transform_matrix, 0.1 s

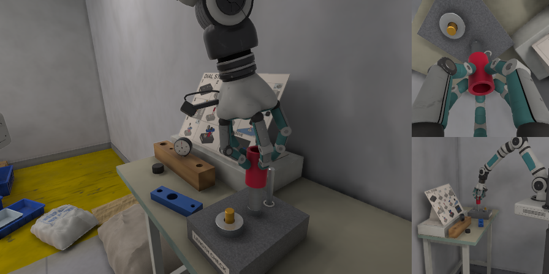R 659 -41 182, 26 -2 -96, 95 19 26, 36, tips 0 -25 146, 24 -8 146, 16 21 146, -16 21 146, -24 -7 147. Camera 470 -358 342, 26 91 -32, 96 -29 -2
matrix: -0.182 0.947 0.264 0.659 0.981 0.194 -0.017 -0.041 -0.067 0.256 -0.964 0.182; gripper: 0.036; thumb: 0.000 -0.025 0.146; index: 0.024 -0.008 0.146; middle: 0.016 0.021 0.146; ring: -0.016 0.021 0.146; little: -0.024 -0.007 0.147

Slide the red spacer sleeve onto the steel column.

matrix: -0.183 0.947 0.263 0.659 0.981 0.194 -0.016 -0.041 -0.066 0.255 -0.965 0.159; gripper: 0.021; thumb: 0.000 -0.010 0.139; index: 0.002 -0.001 0.135; middle: 0.002 0.005 0.136; ring: -0.002 0.004 0.135; little: -0.001 -0.001 0.134
